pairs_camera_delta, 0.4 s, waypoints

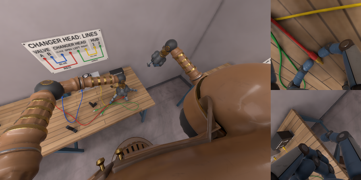R 164 -246 879, -27 19 94, 34 93 -9, 0, tips 0 28 137, 30 0 179, 0 -24 92, -29 0 179. L -116 74 939, 0 58 82, -51 -70 50, 23, tips 0 21 163, 146 0 157, 0 -22 163, -145 0 159. Base. Camera 808, 0 -58 -81

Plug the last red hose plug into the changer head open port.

R: position x=+0 y=+0 z=+0 rotation rx=+0.1 ry=+0.2 rz=+0.0 thumb thumb_x=+0 thumb_y=+6 thumb_z=-15 index index_x=+0 index_y=+0 index_z=+0 middle middle_x=+0 middle_y=+1 middle_z=+11 ring ring_x=+0 ring_y=+1 ring_z=+0 | L: position x=+0 y=+0 z=+0 rotation rx=+0.2 ry=+0.3 rz=-0.2 grip=-15 thumb thumb_x=+0 thumb_y=-9 thumb_z=+0 index index_x=-1 index_y=+0 index_z=+2 middle middle_x=+0 middle_y=+8 middle_z=+0 ring ring_x=-2 ring_y=+0 ring_z=-2 | base forward=+0 left=+0 turn_left=+0.0
